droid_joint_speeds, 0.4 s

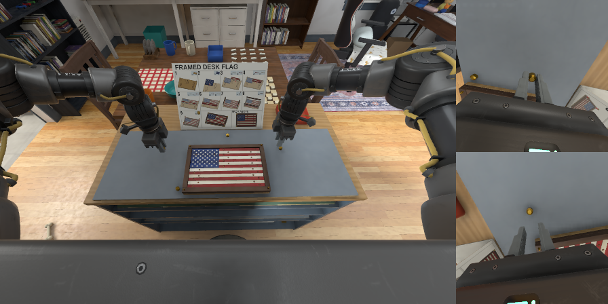R joints 94 25 -115 88 -67 4 63, 559 -221 76, 0 0 -100, -100 -2 0, 26. L joints 95 35 -113 101 -69 0 66, 516 271 86, 0 0 -100, 100 2 0, 15. Torso joints 796. Base. Head 0 56. Camera 122 -1 639, 56 0 -83, 0 -100 0

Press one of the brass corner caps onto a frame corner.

[0.02, 0.08, -0.10, 0.00, 0.08, 0.02, -0.08, 0.76, 0.00, -0.48, 0.03, -0.32, -0.01, 0.13, 0.19, 1.00, -0.004, 0.000, 0.000, 0.000, 0.00, 0.00]
